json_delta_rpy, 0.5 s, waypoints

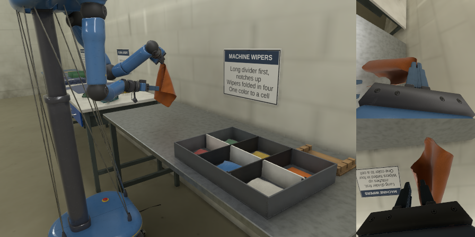R 462 -22 226, 98 1 -21, -3 100 -10, 26. L 535 19 390, 59 69 -42, 70 -17 70, 2. Base. Camera -255 -1512 512, 48 83 -29, 86 -52 -5

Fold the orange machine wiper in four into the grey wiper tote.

{"right": {"position": {"x": 34.3, "y": 0.5, "z": -7.6}}, "left": {"position": {"x": 0.1, "y": 0.1, "z": 0.0}, "rotation": {"roll": 0.0, "pitch": 0.0, "yaw": 0.1}, "grip": 0.00}}
